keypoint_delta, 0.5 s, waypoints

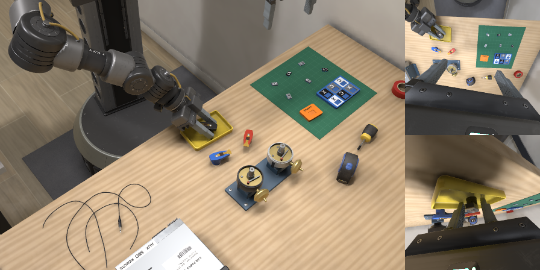R 48 978 777, 70 70 -13, 18 0 98, 36. L 222 658 866, 0 100 0, 86 0 51, 110. Camera 1001, 2 79 61, 100 -3 0

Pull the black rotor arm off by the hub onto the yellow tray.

R500458500499500492501500507 L500500500
